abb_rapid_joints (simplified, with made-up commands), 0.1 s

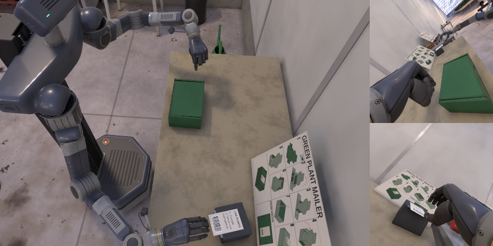R joints 69 38 -34 57 119 -58 -95, 587 -478 117, 83 26 -50, 47 15 87, 30, tips 15 24 124, 21 69 125, 4 69 125, -12 70 122, -27 72 109. L joints 64 71 -72 78 123 -73 -65, 521 228 181, 14 -40 -91, -30 86 -42, 0, tips 21 -44 80, 17 -48 124, 6 -43 75, -10 -40 66, -22 -39 59. Torso joints 532. Base. Camera 536 -718 1119, -4 55 -83, 100 9 1
T_ROB_R: MoveAbsJ [68.6,37.9,-34.2,56.8,119.1,-58.4,-95.0], v10, fine, tool0;
T_ROB_R: g_MoveTo 29.8;
T_ROB_R: Set_thumb [15.1,24.5,124.3];
T_ROB_R: Set_index [21.1,69.4,125.2];
T_ROB_R: Set_middle [4.0,69.1,125.3];
T_ROB_R: Set_ring [-12.2,69.9,121.9];
T_ROB_R: Set_little [-27.4,71.8,109.3];
T_ROB_L: MoveAbsJ [64.4,71.3,-72.3,77.9,122.9,-72.8,-65.5], v10, fine, tool0;
T_ROB_L: g_MoveTo 0.0;
T_ROB_L: Set_thumb [21.1,-44.3,80.4];
T_ROB_L: Set_index [17.3,-47.5,124.3];
T_ROB_L: Set_middle [6.0,-43.4,74.6];
T_ROB_L: Set_ring [-9.8,-40.5,66.0];
T_ROB_L: Set_little [-21.9,-38.8,59.5];
Set_torso [531.5];
Set_base [0.0,0.0,0.0];

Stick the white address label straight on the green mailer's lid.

T_ROB_R: MoveAbsJ [64.7,37.1,-32.5,52.8,120.6,-57.4,-99.9], v200, fine, tool0;
T_ROB_R: g_MoveTo 25.7;
T_ROB_R: Set_thumb [15.1,27.0,124.3];
T_ROB_R: Set_index [21.1,68.8,125.2];
T_ROB_R: Set_middle [4.0,68.8,124.8];
T_ROB_R: Set_ring [-12.2,69.0,121.9];
T_ROB_R: Set_little [-27.3,71.5,109.2];
T_ROB_L: Set_thumb [21.5,-44.0,80.4];
T_ROB_L: Set_index [17.1,-47.3,124.2];
T_ROB_L: Set_middle [6.0,-43.4,74.5];
T_ROB_L: Set_ring [-9.8,-40.5,65.9];
T_ROB_L: Set_little [-22.0,-38.5,59.5];
